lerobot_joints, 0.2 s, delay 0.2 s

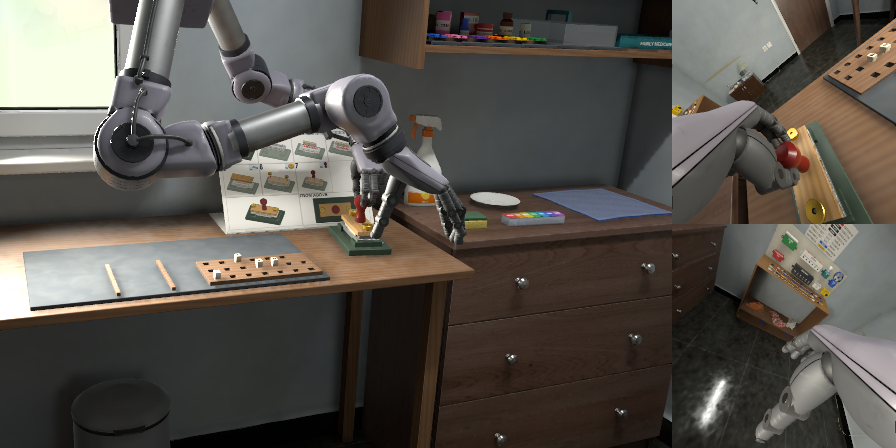R joints -19 28 129 16 -71 18, 384 -348 1072, 0 0 -100, 100 0 0, 96, tips 15 -12 123, 26 105 124, 5 106 125, -16 106 122, -40 102 103. L joints 18 28 63 63 -84 -92, 450 408 918, -1 2 -100, -24 97 2, 37, tips 15 -22 124, 23 -73 126, 5 -73 125, -12 -43 55, -28 -40 51. Torso joints 668. Base. Camera 81 -1423 1413, 16 94 -29, 99 -15 6
{"right_j1.pos": -18.7, "right_j2.pos": 28.2, "right_j3.pos": 129.5, "right_j4.pos": 16.5, "right_j5.pos": -71.2, "right_j6.pos": 18.5, "right_grip.pos": 100, "right_thumb_x.pos": 15.0, "right_thumb_y.pos": -12.1, "right_thumb_z.pos": 123.1, "right_index_x.pos": 25.9, "right_index_y.pos": 105.4, "right_index_z.pos": 124.4, "right_middle_x.pos": 5.0, "right_middle_y.pos": 106.3, "right_middle_z.pos": 125.3, "right_ring_x.pos": -16.1, "right_ring_y.pos": 106.2, "right_ring_z.pos": 121.7, "right_little_x.pos": -39.7, "right_little_y.pos": 102.0, "right_little_z.pos": 103.2, "left_j1.pos": 17.8, "left_j2.pos": 27.9, "left_j3.pos": 63.4, "left_j4.pos": 62.8, "left_j5.pos": -84.5, "left_j6.pos": -91.6, "left_grip.pos": 38, "left_thumb_x.pos": 14.6, "left_thumb_y.pos": -21.8, "left_thumb_z.pos": 124.1, "left_index_x.pos": 22.9, "left_index_y.pos": -73.3, "left_index_z.pos": 125.5, "left_middle_x.pos": 5.0, "left_middle_y.pos": -73.4, "left_middle_z.pos": 125.4, "left_ring_x.pos": -11.8, "left_ring_y.pos": -43.0, "left_ring_z.pos": 55.3, "left_little_x.pos": -27.8, "left_little_y.pos": -40.4, "left_little_z.pos": 50.9, "t1.pos": 668.2, "forward.pos": 0.0, "left.pos": 0.0, "turn_left.pos": 0.0}

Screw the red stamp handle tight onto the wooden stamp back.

{"right_j1.pos": -18.6, "right_j2.pos": 28.1, "right_j3.pos": 129.4, "right_j4.pos": 16.3, "right_j5.pos": -71.3, "right_j6.pos": 18.4, "right_grip.pos": 100, "right_thumb_x.pos": 15.0, "right_thumb_y.pos": -12.0, "right_thumb_z.pos": 123.1, "right_index_x.pos": 25.9, "right_index_y.pos": 105.4, "right_index_z.pos": 124.4, "right_middle_x.pos": 5.0, "right_middle_y.pos": 106.3, "right_middle_z.pos": 125.3, "right_ring_x.pos": -16.1, "right_ring_y.pos": 106.2, "right_ring_z.pos": 121.8, "right_little_x.pos": -39.7, "right_little_y.pos": 102.0, "right_little_z.pos": 103.2, "left_j1.pos": -1.9, "left_j2.pos": 27.2, "left_j3.pos": 87.3, "left_j4.pos": 45.3, "left_j5.pos": -53.2, "left_j6.pos": -31.1, "left_grip.pos": 39, "left_thumb_x.pos": 14.8, "left_thumb_y.pos": -21.3, "left_thumb_z.pos": 124.1, "left_index_x.pos": 22.7, "left_index_y.pos": -72.9, "left_index_z.pos": 125.4, "left_middle_x.pos": 5.0, "left_middle_y.pos": -73.6, "left_middle_z.pos": 125.5, "left_ring_x.pos": -11.8, "left_ring_y.pos": -41.9, "left_ring_z.pos": 58.3, "left_little_x.pos": -27.8, "left_little_y.pos": -39.4, "left_little_z.pos": 52.9, "t1.pos": 668.2, "forward.pos": 0.0, "left.pos": 0.0, "turn_left.pos": 0.0}
